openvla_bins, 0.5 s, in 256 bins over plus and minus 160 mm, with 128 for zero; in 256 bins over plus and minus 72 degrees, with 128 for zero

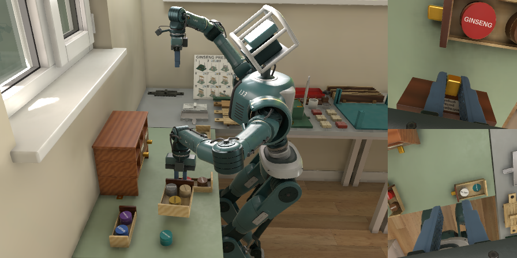R -74 -295 1440, -2 88 47, 3 -47 88, 27. L -52 214 1245, -3 94 35, 99 6 -9, 17. Base. Camera 851, 1 -88 -47

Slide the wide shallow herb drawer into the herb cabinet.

128 128 128 128 128 128 64 142 56 165 127 178 155 19 128 128 128
